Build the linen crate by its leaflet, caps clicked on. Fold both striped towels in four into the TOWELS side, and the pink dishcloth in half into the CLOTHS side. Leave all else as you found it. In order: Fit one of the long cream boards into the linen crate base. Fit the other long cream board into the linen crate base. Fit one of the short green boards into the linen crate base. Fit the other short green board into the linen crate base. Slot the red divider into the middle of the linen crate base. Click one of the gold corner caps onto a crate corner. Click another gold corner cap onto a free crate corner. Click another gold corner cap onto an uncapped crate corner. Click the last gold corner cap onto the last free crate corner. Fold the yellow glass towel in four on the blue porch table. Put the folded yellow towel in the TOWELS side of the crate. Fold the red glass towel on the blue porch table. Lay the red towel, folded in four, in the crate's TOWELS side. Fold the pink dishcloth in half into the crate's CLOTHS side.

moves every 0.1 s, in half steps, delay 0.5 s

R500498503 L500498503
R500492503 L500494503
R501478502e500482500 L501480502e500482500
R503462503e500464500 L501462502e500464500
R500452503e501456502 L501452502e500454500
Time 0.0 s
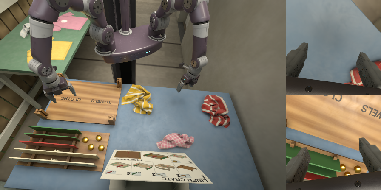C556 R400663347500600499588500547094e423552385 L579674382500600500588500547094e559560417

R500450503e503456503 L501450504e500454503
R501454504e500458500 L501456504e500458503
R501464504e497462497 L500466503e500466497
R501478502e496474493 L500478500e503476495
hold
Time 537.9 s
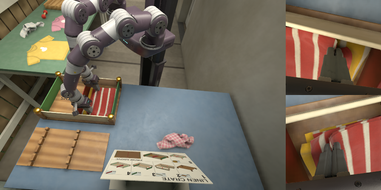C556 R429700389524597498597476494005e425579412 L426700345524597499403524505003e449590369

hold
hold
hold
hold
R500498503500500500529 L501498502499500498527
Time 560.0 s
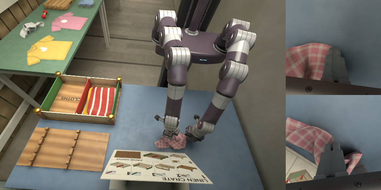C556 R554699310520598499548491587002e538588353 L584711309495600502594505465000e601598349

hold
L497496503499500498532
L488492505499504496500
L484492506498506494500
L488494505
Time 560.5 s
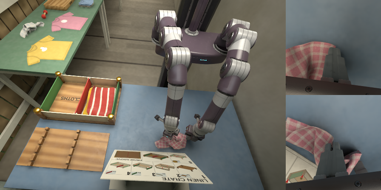C556 R554699310520598499548491587002e538588353 L584708309496600502594505465000e601596349

hold
hold
hold
hold
hold
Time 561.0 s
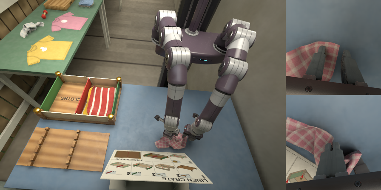C556 R553699310520598499548491587002e538588353 L581707310499600500593501463032e598595350

L500502503
L501506502
L501506502
L501508502
L500508503
L500506503
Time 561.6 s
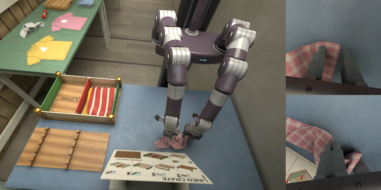C556 R553699310520598499548491587002e538588353 L581708310499600501593502463032e598596350

L501506502
L501508502
L501508502
L501498502
hold
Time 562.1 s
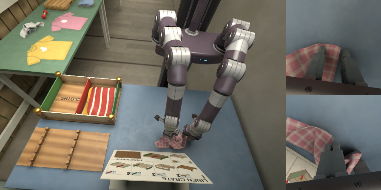C556 R554699310520598499548491587002e538588353 L581710310499600501593502463032e598598350

hold
hold
hold
hold
hold
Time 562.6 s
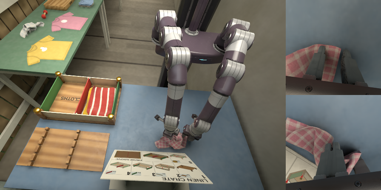C556 R554699310520598499548491587002e538588353 L581711310498600501593502463032e598599350

L500502503
hold
hold
L500504503
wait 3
L500504503501500502500
hold
hold
L500502503500502500468
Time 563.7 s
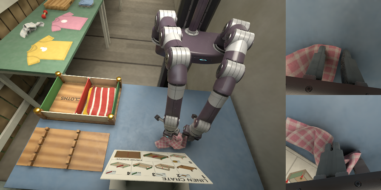C556 R554699310520598499548491587002e538588353 L581711310498600501593502463032e598599350

hold
hold
L503504503
hold
hold
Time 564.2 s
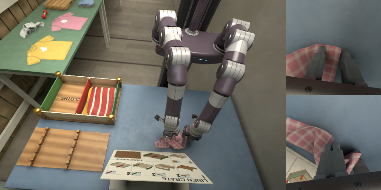C556 R554699310520598499548491587002e538588353 L581711310497600501593503462024e598599350

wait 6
R498490504500498503500 L508488506499508498500
R498480507500496506500 L514470507499518498500
R496472511499494508500 L517448507499528498500
R496468514499494511500 L519436510500534497500
R496466517499492511500 L519430510499538496500
R496466517501492510500 L516428512499538496500
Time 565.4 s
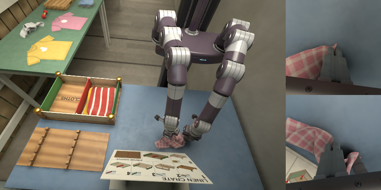C556 R553698310519598499547491588002e538587353 L581710310498600501591503460002e598598350

R497462518501492507500 L513438515500536497500
R499456523501490507500 L512444516502534499500
R498454525501490507500 L512448519502534499500
R497454527500490506500 L511450522500534500500
R497454527500490506500 L510450523500532500500
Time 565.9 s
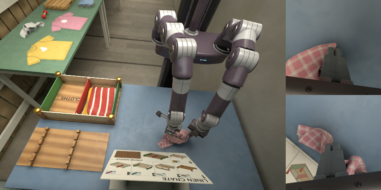C556 R552690313511599499542496590002e541577355 L586693312500600499574500433002e600580351

R496454525502492506500 L509450522502532499500
R497456527502492506500 L510450520502532499500
R497456527500490506500 L510450520500532500500
R497456530500490506500 L510452523500532500500
R496456532501492504500 L508454525502530499500
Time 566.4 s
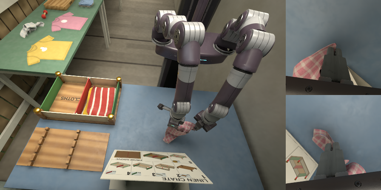C556 R551678320505600499534499594002e543563359 L589679317500600499549499413002e603565356

R496456532 L504454526502524499500
R499456533 L502456527500520500500
R499458535500498500500 L502458527500520500500
R498458537 L504458529502520499500
R498458537501498502500 L502458530502520499500
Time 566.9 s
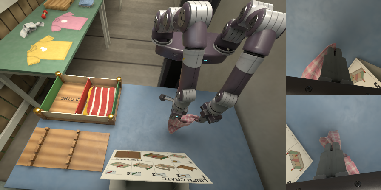C556 R550666327500600500526500596002e544551366 L592666323500600500521499402002e605552362

R498458537 L501458528500520500500
R498458537502498499500 L502458527501520502500
R498456537 L504458529503520500500
R498458537500498500500 L502458530502518499500
R498460534 L501460528500518500500
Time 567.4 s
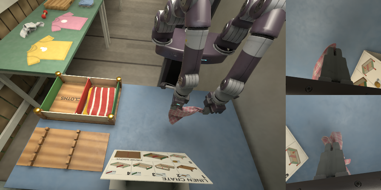C556 R550654337499600500525500597002e543539375 L592654330500600499501499400002e607542370

R498468528 L501468523500516500500
R497478521 L502478514500510500500
R498488510 L501488507
R500496503 L500496503502502499500
hold
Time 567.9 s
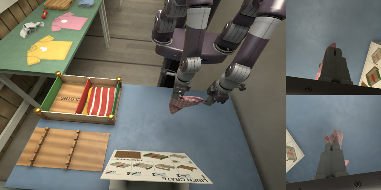C556 R549643346500600499523501597002e542529386 L593643338500600500483500402002e610533380

R500498503500498500500
hold
hold
hold
hold
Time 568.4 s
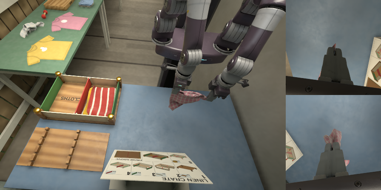C556 R549640349500600500523500597002e542527389 L593640339500600500478501403002e610531382

hold
hold
hold
R500498503500500500538
hold
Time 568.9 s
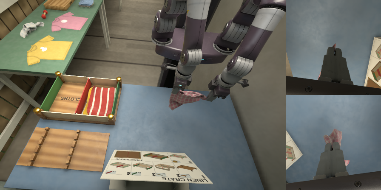C556 R549640349500600500523500597002e542527389 L593640339500600500478500402002e610531382

hold
hold
hold
hold
hold
R497500503 L500490503
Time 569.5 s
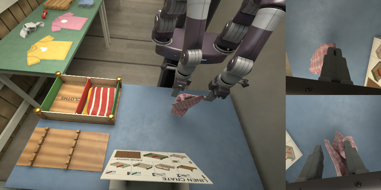C556 R549640349500600500523500597040e542527389 L593640339500600500478500402002e610531382

R490498504 L500480503
R483498505 L498472504
R481498506 L497466505
R481498506 L495464504
R480498504 L495464504
